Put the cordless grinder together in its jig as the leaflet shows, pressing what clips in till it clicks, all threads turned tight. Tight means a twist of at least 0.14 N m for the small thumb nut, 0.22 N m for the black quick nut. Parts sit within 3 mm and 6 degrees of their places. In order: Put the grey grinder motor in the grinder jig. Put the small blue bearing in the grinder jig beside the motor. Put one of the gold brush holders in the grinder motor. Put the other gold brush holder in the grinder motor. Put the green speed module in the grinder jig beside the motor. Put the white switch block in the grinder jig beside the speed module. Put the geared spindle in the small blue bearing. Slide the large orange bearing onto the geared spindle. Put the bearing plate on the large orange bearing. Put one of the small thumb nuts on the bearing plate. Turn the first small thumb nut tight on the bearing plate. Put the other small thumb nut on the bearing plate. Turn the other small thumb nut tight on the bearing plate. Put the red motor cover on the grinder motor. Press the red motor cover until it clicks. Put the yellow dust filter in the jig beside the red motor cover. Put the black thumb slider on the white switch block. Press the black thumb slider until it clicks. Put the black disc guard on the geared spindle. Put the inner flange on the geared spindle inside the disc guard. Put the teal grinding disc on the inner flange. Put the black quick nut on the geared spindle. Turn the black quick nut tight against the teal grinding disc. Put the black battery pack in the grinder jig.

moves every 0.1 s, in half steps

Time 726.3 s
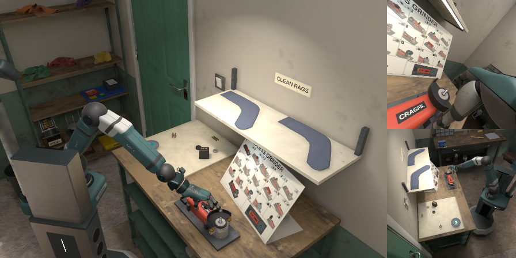C532 R506752488531595497585471457069t515490623i516605624m506543577e398658523

Rm500500496
hold
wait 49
Rt500515502i499485502
R500498500t500516499i499482498
Rt500515497i500485496
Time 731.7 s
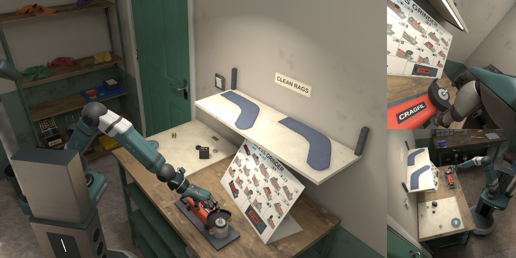C532 R506752488531595497585471457049t515502624i515589624m506543575e397658523

Rt500511490i500488485
Rt501512484i501489485
Rt501511486i501490488
Rt500506497i501497500m500500499
Rt499500498i500500499
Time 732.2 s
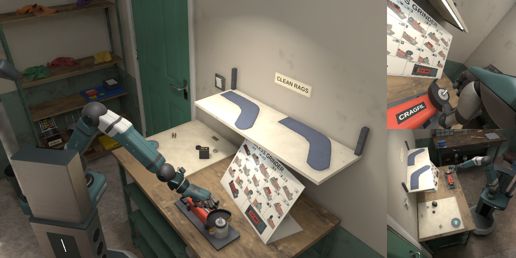C532 R506752488531595497585471457028t516517610i516576610m506543574e397658523

Rt500503499i501494498
Rt501514495i503484492m500500497
Rt500500498i500500499m500500501
Rt500498499m500500501
hold
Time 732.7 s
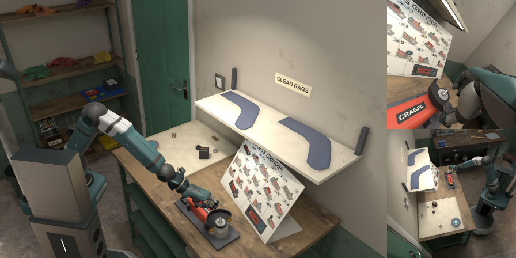C532 R506752488531595497585471457024t516519607i517573607m506543574e397658524

hold
R500498500
R500496500
R500492500
R498492499
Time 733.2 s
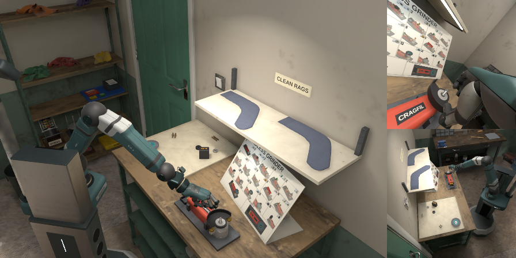C532 R506752488531595497585471457026t516518606i516575607m506543574e397658524

R498494499
R500496500
R501498503
R501500510499498502500
R502504527499494502500
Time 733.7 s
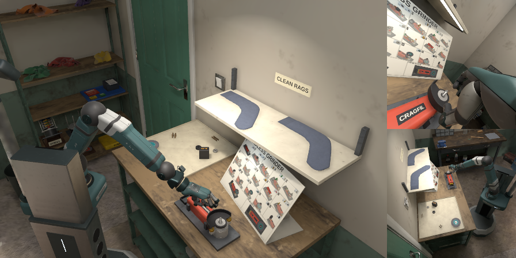C532 R506751489531595497586471457026t516518606i516575607m506543574e397658524

R505510554500488504500
R506518579500484507500
R509522597501480510500
R513522606501478510500
R512522611499478509500
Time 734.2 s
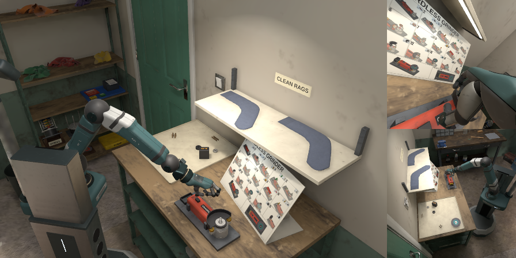C532 R508755511524597501593477472026t516518606i516575607m506543574e399658529

R511524612499476509500
R510524614499476509500
R512522615499476509500
R510524614498478511500
R512524615498478511500
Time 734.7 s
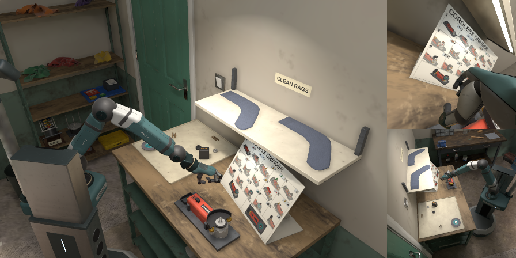C532 R511762539515599504599486492026t516518606i516575607m506543574e403661537

R510524614498478511500
R510522614498478508500
R510520614498478508500
R511518612498478508500
R511516609499480506500
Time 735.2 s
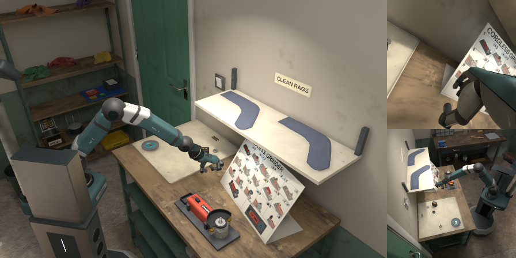C532 R513767564507600504599493510026t516518606i516575607m506543574e410666546

R509512604498480503500
R509506601498482503500
R510504600498482503500
R510504600499484502500
R511504598499484502500
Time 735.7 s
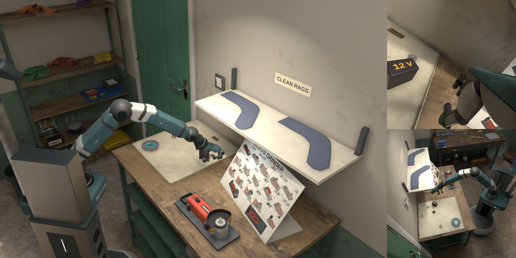C532 R517769591503600502596497527026t516518606i516575607m506543574e415672556

R509502597499484502500
R509502597499484502500
R510502595499486502500
R510502595499486502500
R510502595500486500500
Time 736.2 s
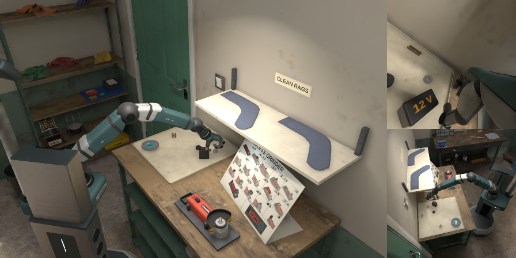C532 R519770613500600501592499538026t516518606i516575607m506543574e420681566

R509504592498486499500
R507508584497488501500
R506518567499490502500
R503532542500494500500
R501536517
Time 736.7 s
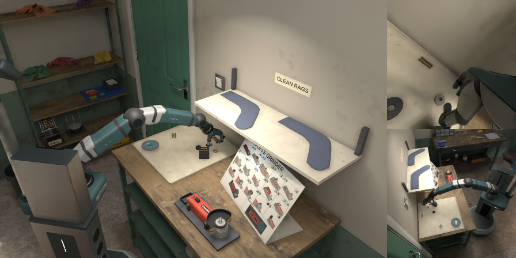C532 R521775631499600499588501547026t516518606i516575607m506543574e424694575

R500528504
R499516502
R499508502
hold
R500500500
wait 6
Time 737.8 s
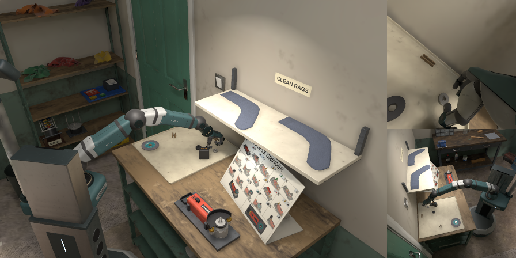C532 R521778632500600500588500547026t516518606i516575607m506543574e424696575

R500504500
R500510500
R500520500
R502530501
R502534501
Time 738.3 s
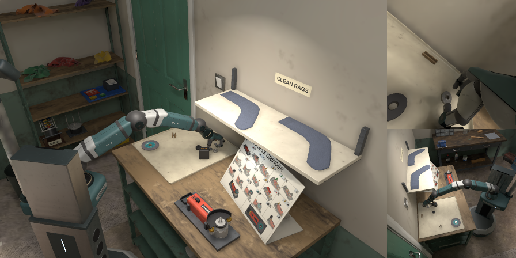C532 R522782632500600500588500547026t516518606i516575607m506543574e425698576

R500530500
R500520500
R500512500
hold
hold
R498500499t501505500i500495501
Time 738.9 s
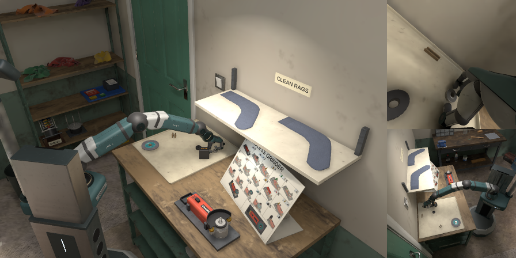C532 R522786632500600500588500547026t516518606i516575607m506543574e426700576

hold
hold
Ri501495500
Ri501495500
Ri501495500
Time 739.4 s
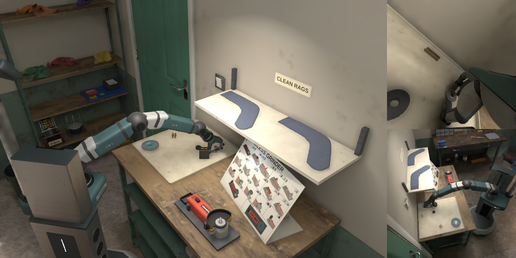C532 R522786632500600500588500547017t517524607i517568608m506543574e426700576

Rt500503500i500495500
Rt500504500i500495500
Ri500499500
Rt500501499i500498499m500500499
Rt501502498i501496498m500500497
hold
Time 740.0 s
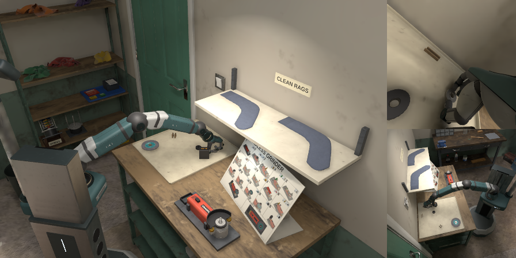C532 R522786632500600500588500547014t517526606i518565608m506543572e426700576

Rt501503499m500500497
R500494500t500503499m500500497
R500484500m500500497
R500468500m500500497
R500452500
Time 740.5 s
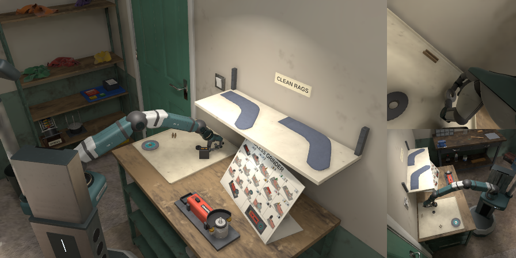C532 R522782632500600500588500547013t518527607i518565608m506544568e426698576

R500442500m500500497
R498440496
R488446486500502500500
R473456472m500501499
R454468456500504500500
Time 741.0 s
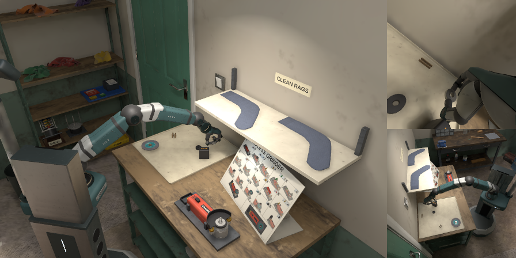C532 R519770629500600500588500547013t518527607i518565608m506544565e421688573

R444480442500504500500
R440488433500506500500
R442490425499506502500
R452488417499508502500
R463488410499512502500
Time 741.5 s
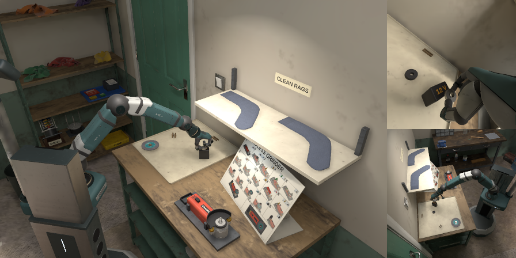C532 R504766610500600500591499541013t518527607i518565608m506544565e410670564

R476492408499514502500
R486494415499512502500
R495494439499508502500
R498496464499506502500
R500500484500502500500
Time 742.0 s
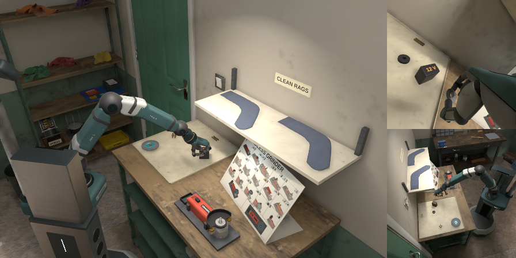C532 R501764595500600500594500533013t518527607i518565608m506544565e405664556

hold
hold
R500498500
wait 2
B500500502
B500500510
B500500522
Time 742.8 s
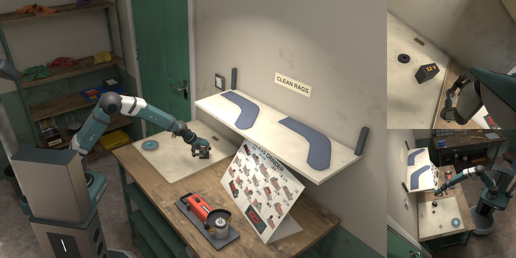C532 R500764595500600500594500534013t518527607i518565608m506544565e405664556

R499500502 B500500535
B500500546
R499500502 B500500556
B500500565
R499498502 B500500572
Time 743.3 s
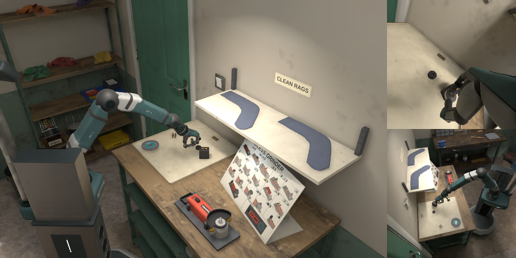C532 R486764619500600500587500550013t518527607i518565608m506544565e399664565

B500500577
R499500502 B500500582
B500500583
B500500583
B500500582
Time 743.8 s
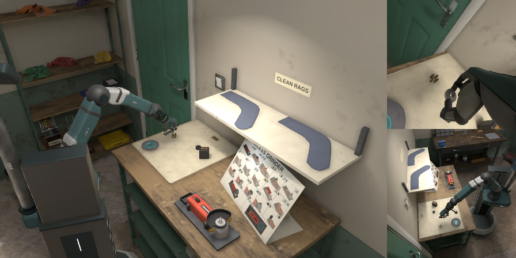C532 R454764653500600500569500572013t518527607i518565608m506544565e385664576

B500500579
B500500573
B500500566
B500500557
R501498498 B500500548
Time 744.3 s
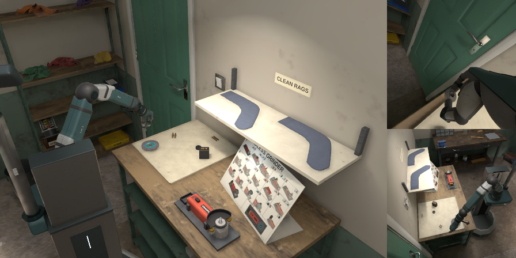C532 R418764674500600500549500587013t518527607i518565608m506544565e371664582

B500500537
B500500526
R502500501t499502498 B500500514
R503500499
hold
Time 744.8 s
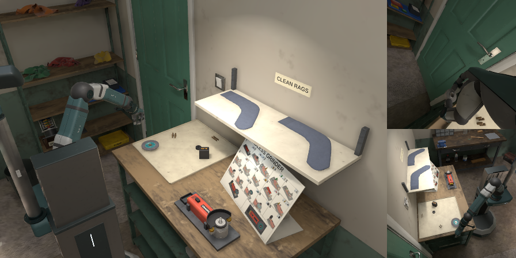C532 R406764679500600500542500591013t517527607i518565608m506544565e367664583

R500500500
hold
hold
hold
B498500500
B494500500
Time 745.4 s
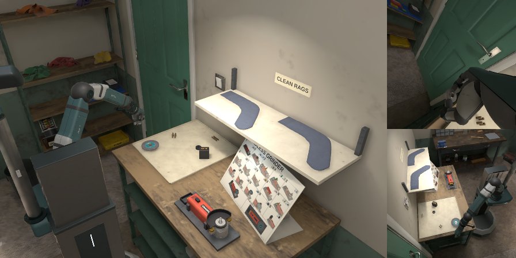C532 R407764678500600500542500591013t517527606i518565608m506544565e367664583

B488500500
B481500500
B474500501
B468500501
B462500501
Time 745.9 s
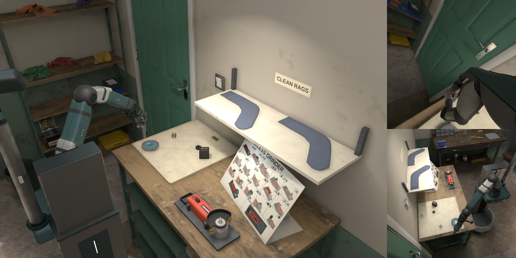C532 R412764670500600500542500591013t517527606i518565608m506544565e373664575

B456500500
B451500500
B446500500
B442500500
B437500500
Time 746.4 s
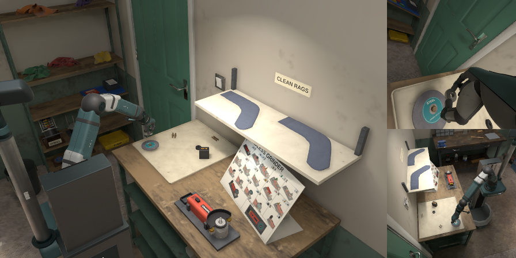C532 R429764646500600500542500591013t517527606i518565608m506544565e387664554

B434500501
B430500501
B427500501
B425500500
B423500501
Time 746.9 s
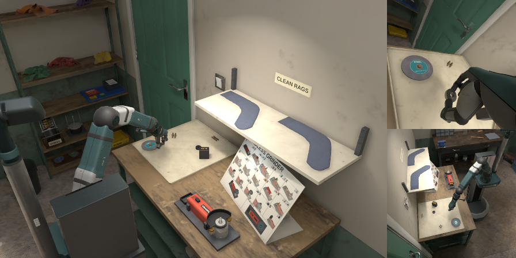C532 R447764620500600500542500591013t517527606i518565608m506544565e408664524

B422500501
B422500501
B421500500
B422500500
B423500500
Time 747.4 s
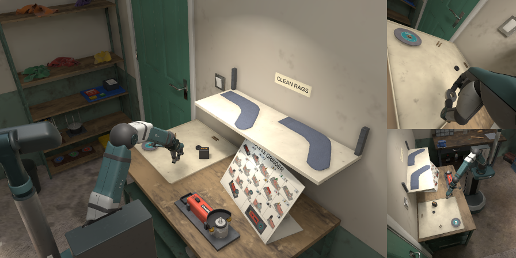C532 R470764587500600500542500591013t517527606i518565608m506544565e431664492

B425500501
B427500501
B429500501
B433500500
B436500500
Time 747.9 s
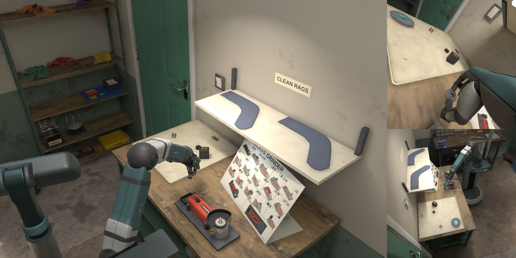C532 R493764554500600500541500591013t517527606i518565608m506544565e452664462

B440500500
B445500501
B450500501
B455500500
B460500500
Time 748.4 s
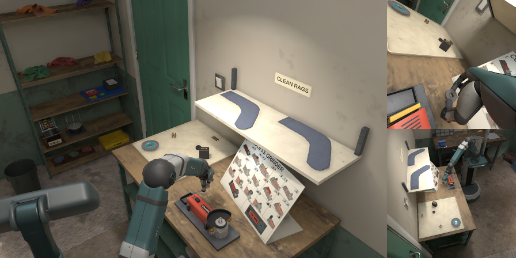C532 R508764533500600500541500591013t517527606i518565608m506544565e467664439

B467500500
B473500500
B480500500
B486500500
B492500500
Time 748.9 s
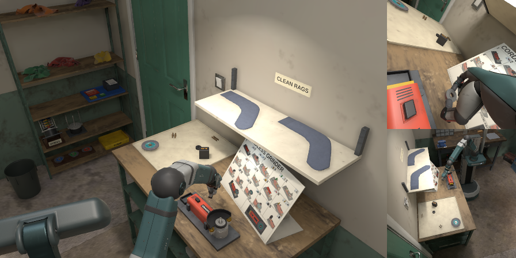C532 R514764523500600500541500591013t517527606i518565608m506544565e475664429

hold
hold
hold
R501498494500500500500
R502494485
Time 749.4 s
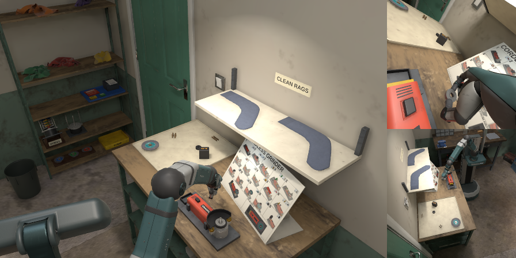C532 R515764523500600500541500591013t517527606i518565608m506544565e475664428

R504488463500504500500
R507482439500506500500
R510476417500508500500
R513472405498508499500
R514470401498510499500
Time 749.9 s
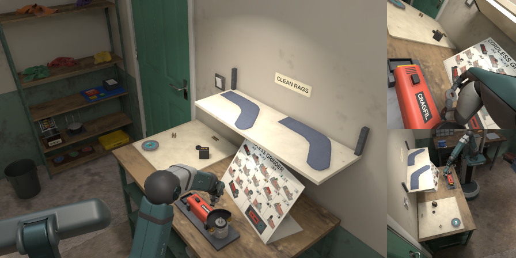C532 R516759504501600500547499588013t517527606i518565608m506544565e472656416

R515472399498510499500
R514476403498512499500
R514484412498512499500
R512504435
R509520459498504499500
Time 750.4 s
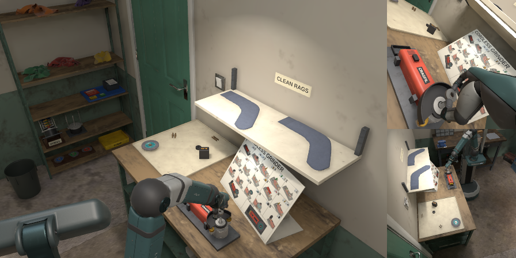C532 R519755485502600500554499584013t517527606i518565608m506544565e467649400

R504524482
R503518495
hold
hold
hold
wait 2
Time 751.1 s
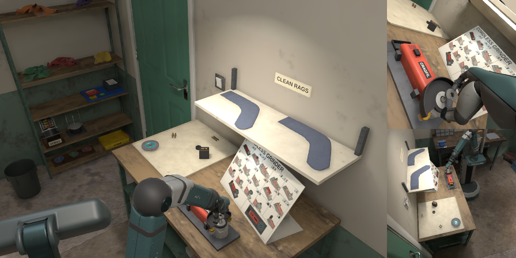C532 R519759483502600500554499584013t517527606i518565608m506544565e468650401

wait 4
R501500498500502500500
R501502498499502502500
R501502498499502502500
R500502500498502503500
hold
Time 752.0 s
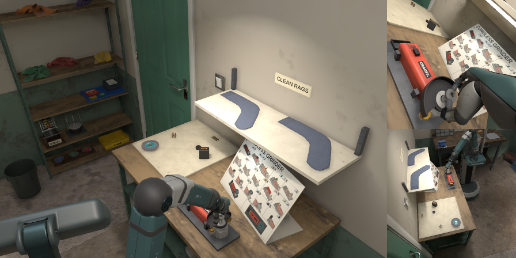C532 R519759482500600499555501583013t517527606i518565608m506544565e468650401

R501500498499502502500
R501502498
R500506500
R500508500
R500506500
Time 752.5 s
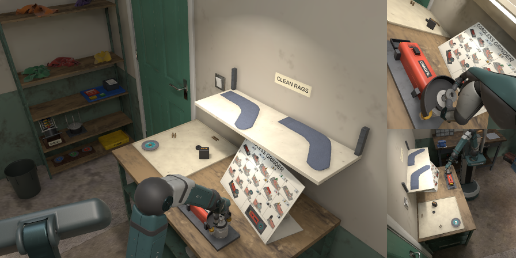C532 R519761482500600498556502583013t517527606i518565608m506544565e468650402

R500504500
hold
hold
hold
R500504500
R500508500
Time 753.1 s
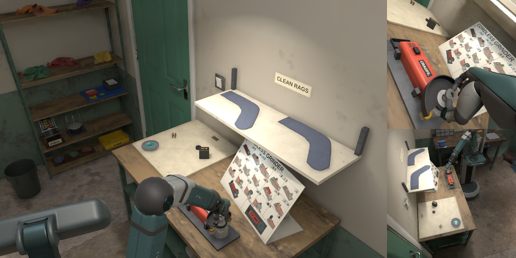C532 R519761482500600498556501583013t517527606i518566608m506544565e469650402

R500516500
R498520499
R498518499
R500512500t500501500
Ri500499500
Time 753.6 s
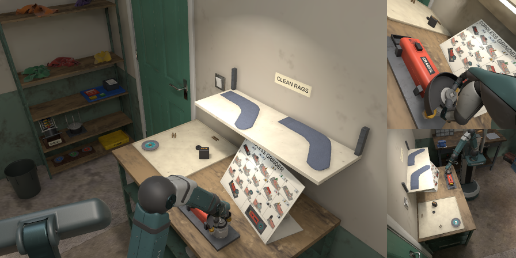C532 R519765482500600498556502583013t517527606i518565608m506544565e470651404

Rt500499500i500501500
Rt500496500i500503500
Rt499494500i499505500
Rt499494499i499506499m500499504
Rt500498500m500500506
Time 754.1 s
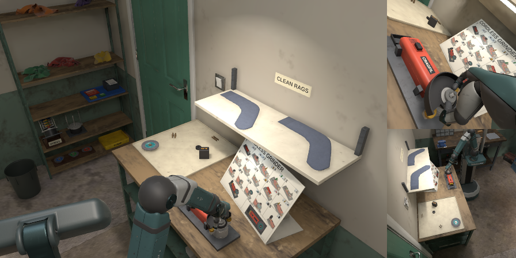C532 R519765482500600498556502583021t516521607i517571608m506544566e470651405

Ri500502500m500499507
Rm500500505
R500498500m500500503
R500494500m500500502
R500488500
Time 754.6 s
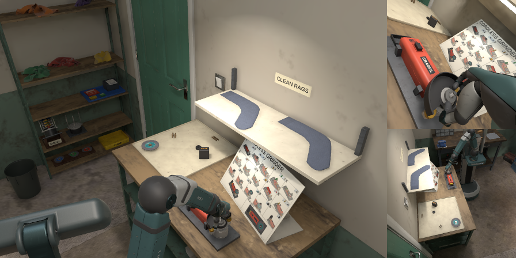C532 R519765482500600498556502583022t517521607i517573608m506544573e470651404

R500484500
R500484500
R500488500
hold
hold
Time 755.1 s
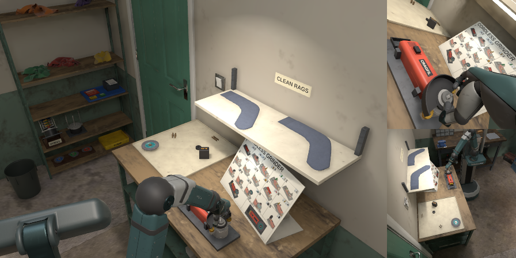C532 R519762482500600498556502583022t517521607i517573608m506543574e469650403

hold
R500492500
R499484502501504503500
R496472507503518514500
R492468514505536526500
R488476521508554540500
